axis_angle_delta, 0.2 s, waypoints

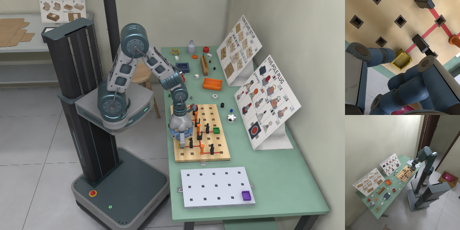R 411 68 55, 12 -5 -99, 65 -75 12, 38, tips 0 -29 158, -15 0 129, 0 28 157, 23 0 97. Base. Camera 934 -705 1042, -45 60 -66, 80 60 1

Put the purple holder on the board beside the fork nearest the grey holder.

position: -0.1 0.0 6.1; rotation: 0.53 0.12 0.84 0.5; thumb: 0.0 0.0 -0.1; index: -0.2 0.0 -0.2; middle: 0.0 0.0 0.0; ring: 0.1 0.0 0.2
base: 0.0 0.0 0.0
